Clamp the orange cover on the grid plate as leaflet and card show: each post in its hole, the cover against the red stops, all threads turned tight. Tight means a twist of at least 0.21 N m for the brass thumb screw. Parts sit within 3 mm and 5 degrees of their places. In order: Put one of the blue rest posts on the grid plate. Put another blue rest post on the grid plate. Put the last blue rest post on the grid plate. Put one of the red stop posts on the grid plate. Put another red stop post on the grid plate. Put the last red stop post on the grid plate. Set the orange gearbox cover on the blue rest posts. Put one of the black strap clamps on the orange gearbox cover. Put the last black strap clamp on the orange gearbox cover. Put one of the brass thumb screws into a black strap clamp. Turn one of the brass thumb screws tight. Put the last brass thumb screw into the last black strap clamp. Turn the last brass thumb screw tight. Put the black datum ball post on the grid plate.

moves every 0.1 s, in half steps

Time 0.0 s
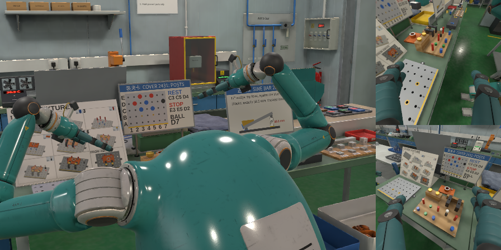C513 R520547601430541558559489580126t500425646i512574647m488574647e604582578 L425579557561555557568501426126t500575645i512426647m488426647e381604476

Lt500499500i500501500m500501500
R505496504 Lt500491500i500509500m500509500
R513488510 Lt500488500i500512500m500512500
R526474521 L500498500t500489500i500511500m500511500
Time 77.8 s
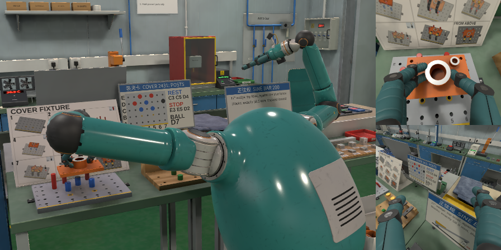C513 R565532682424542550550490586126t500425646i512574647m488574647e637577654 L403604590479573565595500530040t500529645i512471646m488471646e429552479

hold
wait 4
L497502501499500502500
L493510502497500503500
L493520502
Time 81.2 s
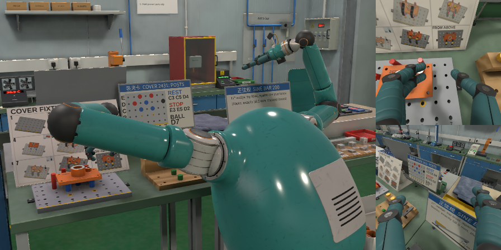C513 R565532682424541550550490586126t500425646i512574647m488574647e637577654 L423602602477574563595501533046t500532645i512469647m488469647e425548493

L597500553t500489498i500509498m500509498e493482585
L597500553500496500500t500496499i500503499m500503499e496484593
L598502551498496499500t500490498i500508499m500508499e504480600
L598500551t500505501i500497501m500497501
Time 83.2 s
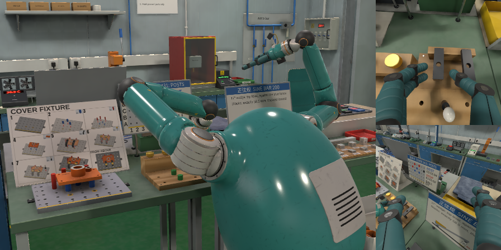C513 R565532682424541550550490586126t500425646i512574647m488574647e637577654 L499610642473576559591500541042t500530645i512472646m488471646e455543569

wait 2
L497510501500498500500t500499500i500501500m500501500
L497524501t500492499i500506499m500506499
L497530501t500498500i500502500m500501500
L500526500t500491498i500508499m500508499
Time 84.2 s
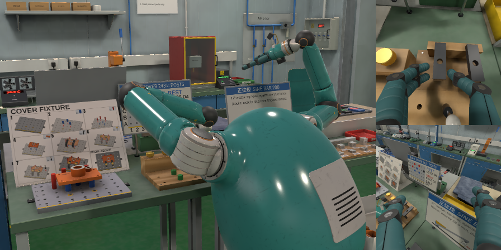C513 R565532682424541550550490586126t500425646i512574647m488574647e637577654 L498616643473576558591500542034t500526645i512474647m488475647e454547571

Lt500495500m500505500
Lt500495500i500506500m500506500
Lt500495500i500505500m500505500
Lt500495500i500505500m500505500
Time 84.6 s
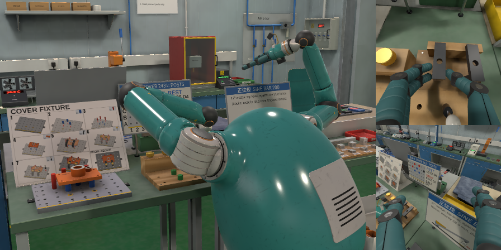C513 R565532682424541550550490586126t500425646i512574647m488574647e637577654 L498616643473576558591500542023t500521645i512481647m488481647e454547571

Lt500498499i500502499m500502499
Lt500491496i500507497m500507497
Lt500483493i500513495m500513495
L500498500t500480491i500515494m500516494
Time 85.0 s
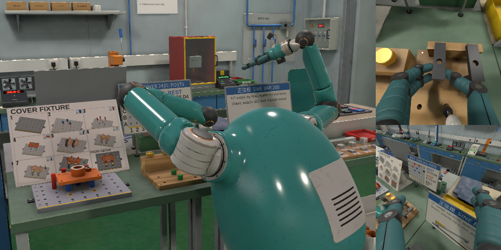C513 R565532682424541550550490586126t500425646i512574647m488574647e637577654 L498616643473577558591500542019t500519645i512483646m488483646e454547571

L500484500i500515494
L498466499t500481492i500516494m500516494
L488444491
L476428480
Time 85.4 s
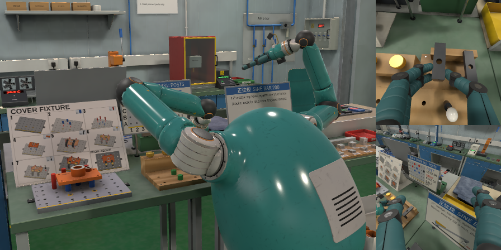C513 R565532682424541550550490586126t500425646i512574647m488574647e637577654 L497607641473576559591500542018t500518644i512483646m488483646e453543568

L453440462e461460440
L430464447e444474424
L421484439e436492417
L418496436e436502411
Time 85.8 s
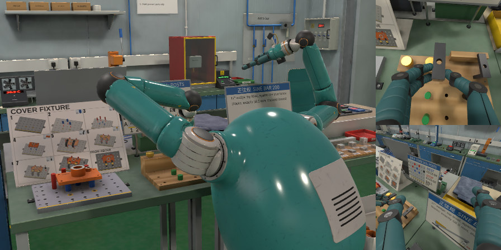C513 R565532682424541550550490586126t500425646i512574647m488574647e637577654 L482600630473576559591500542018t500518644i512483646m488483646e442537553

L418502436e442506407
L420500436e450508403
L418500436e455508395
L418500436
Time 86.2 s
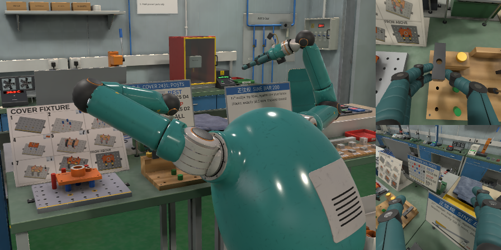C513 R565532682424541550550490586126t500425646i512574647m488574647e637577654 L463600616473576559591500542018t500518644i512483646m488483646e430539531

L418500436
L418500436
L417500438
L419500438e501516387
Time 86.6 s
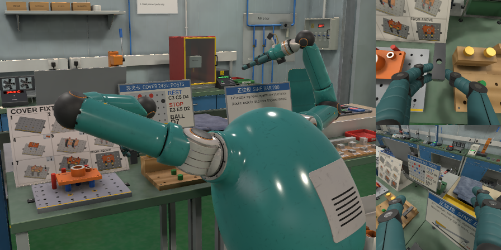C513 R565532682424541550550490586126t500425646i512574647m488574647e637577654 L445600602473576559591500542018t500518644i512483646m488483646e425544506

L420500436
L420498436
L417500438499498497500
L417500438
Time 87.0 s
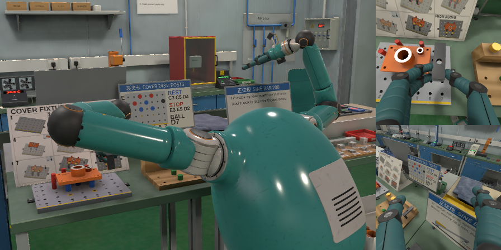C513 R565532682424541550550490586126t500425646i512574647m488574647e637577654 L427600588474577558591499542018t500518644i512483646m488483646e428548483

L418498436500500500500
L418500436
L417502438
L421508439
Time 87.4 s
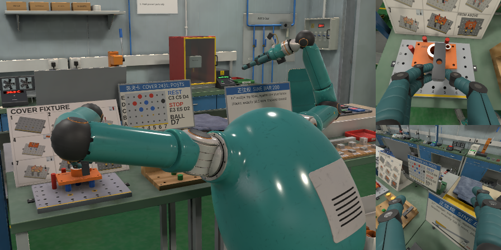C513 R565532682424541550550490586126t500425646i512574647m488574647e637577654 L409600574473577558591499542018t500518644i512483646m488483646e435552467

L436528449
L454548465
L475548482
L491536494
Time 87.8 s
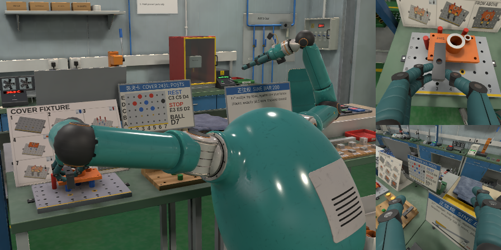C513 R565532682424541550550490586126t500425646i512574647m488574647e637577654 L400609567473577558591500542018t500518644i512483646m488483646e438554462

L500520500
L502510501
hold
hold
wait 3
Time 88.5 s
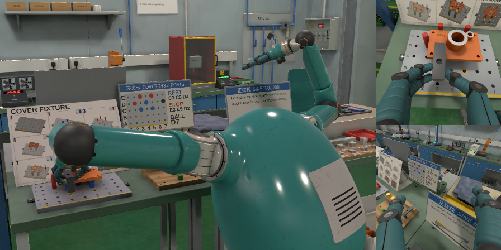C513 R565532682424541550550490586126t500425646i512574647m488574647e637577654 L400611567473577558591500542018t500518644i512483646m488483646e437554463

L502512501499498502500
L501524503501496503500
L501526503
L500520500t500486495i500512496m500512496
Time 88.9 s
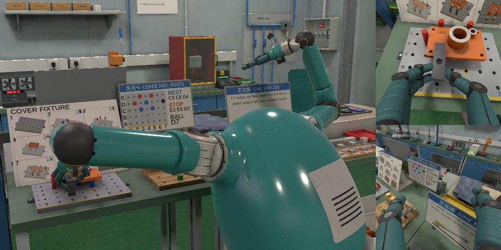C513 R565532682424542550550490586126t500425646i512574647m488574647e637577654 L401615568471576558590501544018t500518644i512483646m488483646e437554463

L500510500t500495499i500504499m500504499
Lt500501500i500499500m500499500
Lt500502500i500498500m500498500
Lt500503500i500497500m500497500
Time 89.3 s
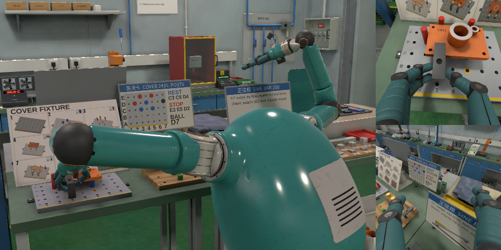C513 R565532682424541550550490586126t500425646i512574647m488574647e637577654 L401616568471576558590501544022t500521645i512481646m488481646e437554464

Lt500503500i500496500m500496500
Lt500508500i500492500m500492500
Lt500506500
Li500495500m500495500
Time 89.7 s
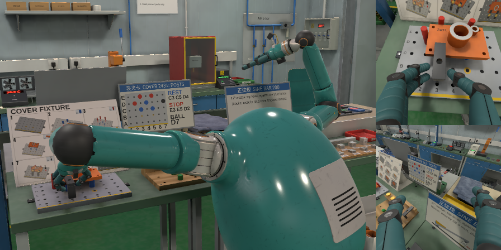C513 R565532682424541550550490586126t500425646i512574647m488574647e637577654 L401616568471576558590501544035t500527645i512475646m488475646e437554464

Lt500502500
hold
Li500499500
L500496500
L500484500
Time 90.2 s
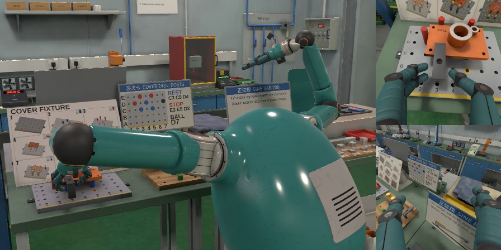C513 R565532682424541550550490586126t500425646i512574647m488574647e637577654 L401616568471576558590501544040t500529645i512472647m488473646e437554464

L502470501
L510458506
L523456518t500501500i500499500m500498500
L546472535498500499500
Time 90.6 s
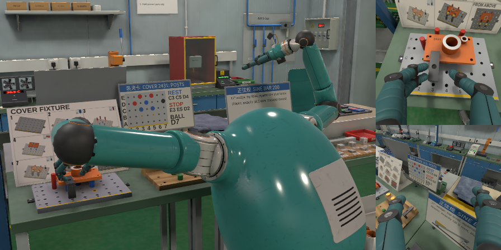C513 R565532682424541550550490586126t500425646i512574647m488574647e637577654 L404607570471576558590501544041t500529645i512472647m488472646e437554463

L568490550m500499500
L578498558498500499500
L584500561496500499500e467482567
L586500561
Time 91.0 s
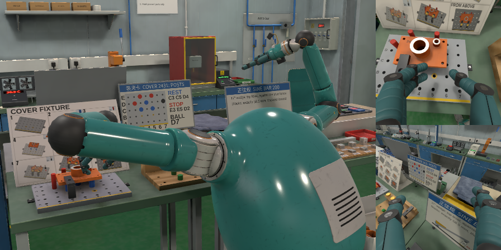C513 R565532682424542550550489586126t500425646i512574647m488574647e637577654 L422607583472578556590501544042t500530645i512471647m488471647e431552474

L585498563
L584502561498500499500
L584500561499502497500
L585500563499502497500e486478608
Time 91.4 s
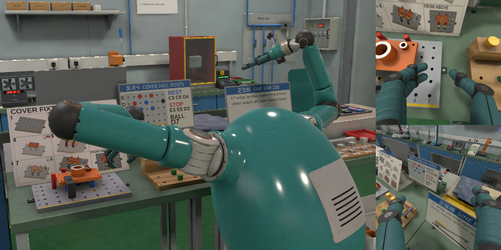C513 R565532682424542550550489586126t500425646i512574647m488574647e637577654 L440607596473578556590500543042t500530645i512471647m488471647e425548494

L585500563e495476616
L585500563498500499500e503480619
L584500561e514486619
L584500561498500499500e523484616
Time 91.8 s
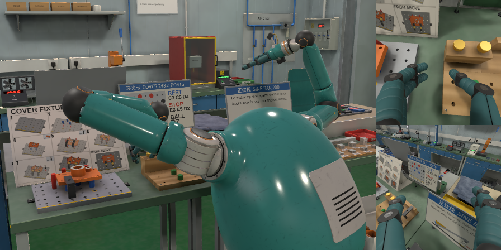C513 R565532682424542550550490586126t500425646i512574647m488574647e637577654 L459607610473579555590501543042t500530645i512471647m488471647e426543520

L584500561e533486614
L585498563498502499500e541486608
L585500563
L585500563499500497500
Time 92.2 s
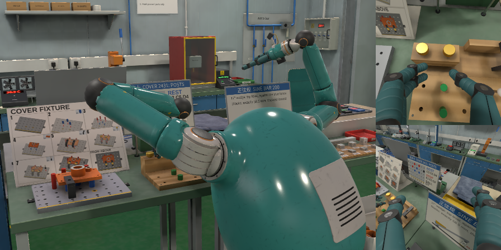C513 R565532682424542550550489586126t500425646i512574647m488574647e637577654 L478607624474580554590501543042t500530645i512471647m488471647e435541545

L584500561
L584500561e566496584
L585500563498502499500e573496578
L585500563
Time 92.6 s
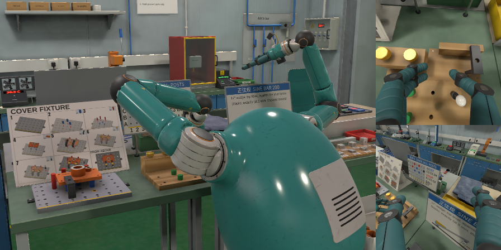C513 R565532682424542550550490586126t500425646i512574647m488574647e637577654 L497607637475581552590501543042t500530645i512471647m488471647e450540564

L584500561
L578498558501502498500
L568502550
L545508533500500500500
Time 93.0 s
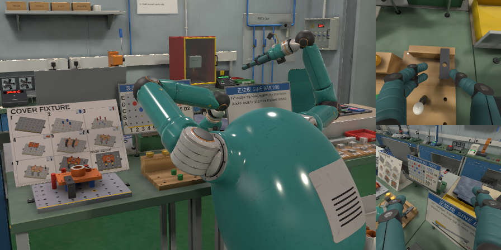C513 R565532682424542550550490586126t500425646i512574647m488574647e637577654 L513607649476582552591500542042t500530645i512471647m488471647e465543576

L522514515500500500500
L507512505
L501506503
hold
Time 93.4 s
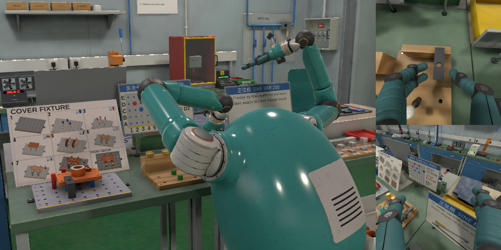C513 R565532682424541550550490586126t500425646i512574647m488574647e637577654 L514609650476582552591500542042t500530645i512471647m488471647e469545578

hold
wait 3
L501514498t500498500i500502500m500502500
L501526498t500491498i500507499m500507499
L500530500t500497500i500502500m500502500
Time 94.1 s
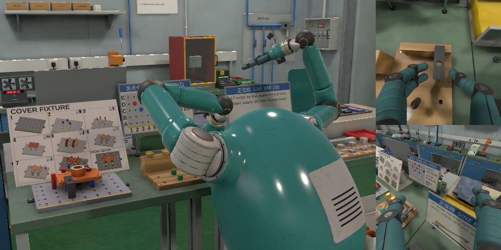C513 R565532682424541550550490586126t500425646i512574647m488574647e637577654 L514612650476582552591500542037t500527645i512473646m488473646e468546579

L500526500t500490497i500508498m500508498
L500516500t500503501i500499500m500499500
Lt500503501
L500500500i500496501
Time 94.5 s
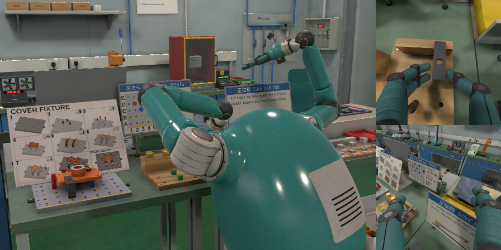C513 R565532682424541550550490586126t500425646i512574647m488574647e637577654 L514615650476582552591500542032t500525645i512476646m488476646e469548580

Lt500497501i500503501m500503501
Li500503501m500503501
Lt500494498i500504499m500504499
Lt500497500i500503500m500503500
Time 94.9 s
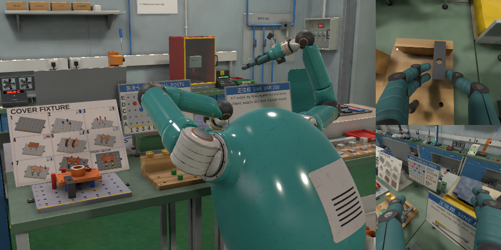C513 R565532682424541550550490586126t500425646i512574647m488574647e637577654 L514616650476582552591500542027t500522645i512478647m488478647e468548580

Lt500496500i500505500m500505500
hold
Lt500496500i500505500m500505500
Lt500494498i500504498m500504498
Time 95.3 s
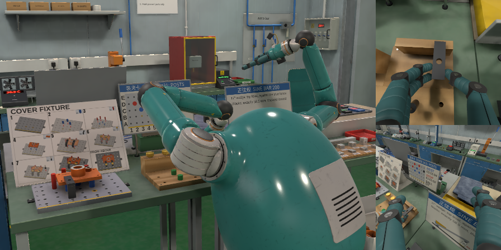C513 R565532682424541550550490586126t500425646i512574647m488574647e637577654 L514615650476582552591500542021t500519646i512481647m488481647e468548580

Lt500486494i500510496m500510496
Lt500480491i500515494m500515494
L500498500
L500484500t500480491i500516494m500516494e502482494
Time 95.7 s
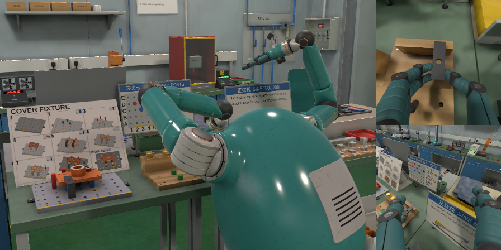C513 R565532682424541550550490586126t500425646i512574647m488574647e637577654 L514615650476582552591500542018t500517645i512482646m488482646e468548580

L496466499e498472489
L482452486e481468478
L464448471e464468466
L441464453
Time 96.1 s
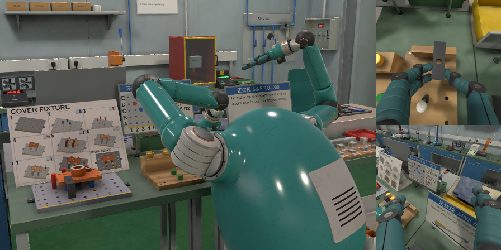C513 R565532682424541550550490586126t500425646i512574647m488574647e637577654 L509605646476582552591500542018t500517645i512482646m488482646e465541575

L423486440
L415498432498500499500
L415500432
L416500435
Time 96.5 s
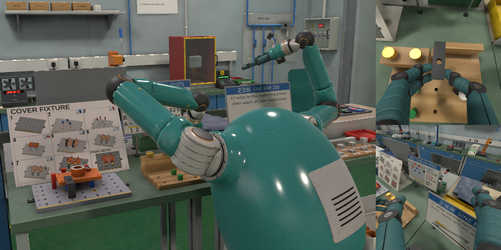C513 R565532682424541550550490586126t500425646i512574647m488574647e637577654 L490604631476582552591500542018t500517645i512482646m488482646e447540561

L415502432e434498412
L415500432e438500405
L415498432e445504399
L414500434e452508393
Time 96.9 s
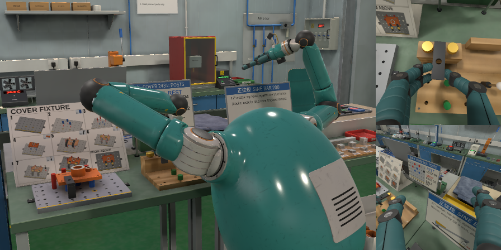C513 R565532682424541550550490586126t500425646i512574647m488574647e637577654 L472604616476582552591500542018t500517645i512482646m488482646e433540540

L414502434e458512387
L416498435e467512382
L417500433e477516382
L415500432e487520379
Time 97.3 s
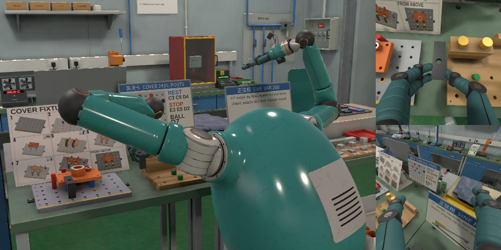C513 R565532682424541550550490586126t500425646i512574647m488574647e637577654 L453604602476582552591500542018t500517645i512482646m488482646e425543514

L415500432e498520379
L414500434e509518383
L416500435e517520391
L416500435e524518400
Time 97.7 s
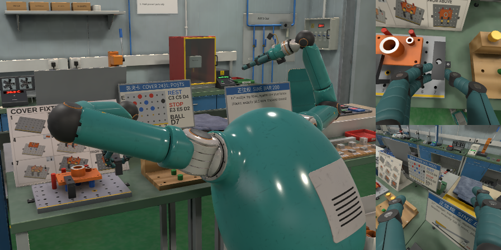C513 R565532682424541550550490586126t500425646i512574647m488574647e637577654 L434605587476582552591500542018t500517645i512482646m488482646e427548489

L416500435
L427508444
L443520454
L465528474
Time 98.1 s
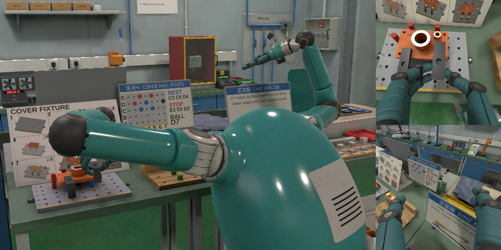C513 R565532682424541550550490586126t500425646i512574647m488574647e637577654 L419608576476582552591500542018t500517645i512482646m488482646e432552472

L487530490
L498520499
L502510501
hold
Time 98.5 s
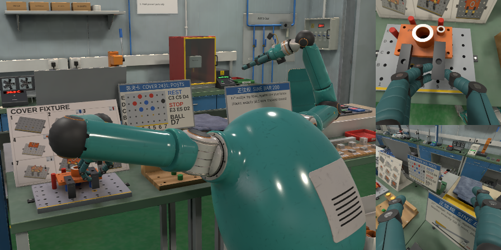C513 R565532682424541550550490586126t500425646i512574647m488574647e637577654 L419611576476582552591500542018t500517645i512482646m488482646e432552472

L500500500
hold
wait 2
L502510501500498500500
L504522501500496500500
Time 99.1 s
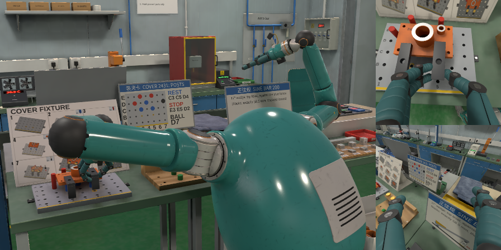C513 R565532682424541550550490586126t500425646i512574647m488574647e637577654 L419613576475582551590501543018t500517645i512482646m488482646e432553472

L504524501
L501516503t500486494i500512496m500512496
L500508500t500495498i500504499m500504499
Lt500501500i500499500m500499500
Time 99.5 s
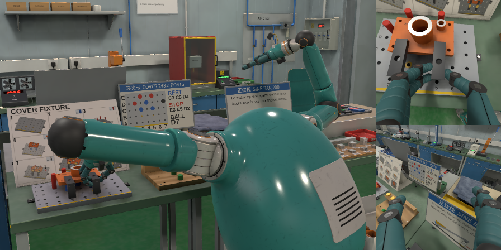C513 R565532682424541550550490586126t500425646i512574647m488574647e637577654 L419616576475582551590501543020t500518645i512482646m488481646e431553473

L498500499t500502500i500498500m500498500
Lt500503500i500497500m500497500
L500500500t500504500i500496500m500496500
Lt500508500i500493500m500493500
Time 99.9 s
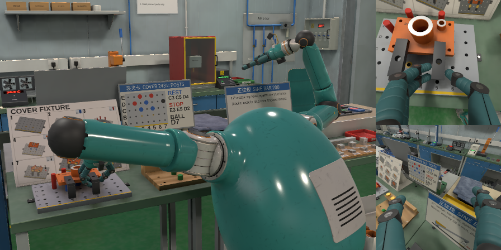C513 R565532682424541550550490586126t500425646i512574647m488574647e637577654 L419616576475582551590501543028t500522645i512478647m488478646e431553473

hold
Li500495500
Lm500498500
hold
hold
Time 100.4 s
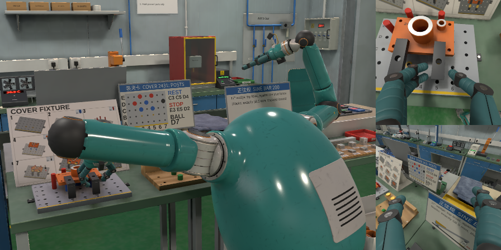C513 R565532682424541550550490586126t500425646i512574647m488574647e637577654 L419616576475582551590501543039t500528645i512472647m488472646e431553473

L500496500t500501500
L500484500
L501470503
L505456508499500502500
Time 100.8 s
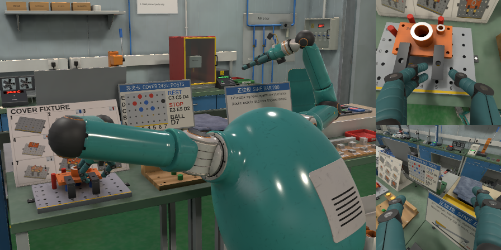C513 R565532682424541550550490586126t500425646i512574647m488574647e637577654 L419611576475582551590501543040t500529645i512472647m488472646e432553473

L511450515498496499500t500502500i500499500m500498500
L517466524500480485500
L519486529500462472500i500499500
L527496541501446464500e478482569
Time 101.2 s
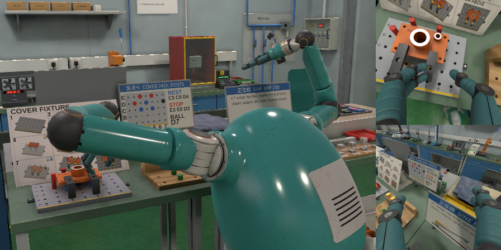C513 R565532682424541550550490586126t500425646i512574647m488574647e637577654 L423605582477586546579489561043t500531645i512471647m488471646e429551479

L538498556500438461500e476476589
L545498565498430461500e478476605
L547498568499426459500e486480608
L548498570498424461500e494482609
